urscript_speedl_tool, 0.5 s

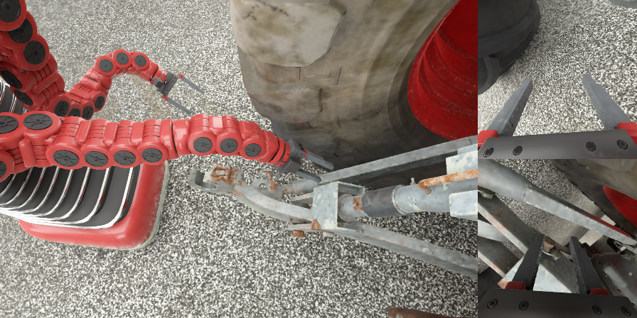R 189 770 264, 82 54 -17, 55 -69 47, 40. L -213 965 622, 75 58 -31, -61 43 -67, 80. Camera 1324, -4 93 37, 100 5 0

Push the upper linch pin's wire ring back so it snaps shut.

speedl(in_tool([-0.026, -0.016, -0.162, 0.00, 0.01, 0.00]), a=5) # right
rq_move(0) # right
speedl(in_tool([0.001, 0.001, 0.001, 0.00, 0.00, 0.00]), a=5) # left
rq_move(0) # left
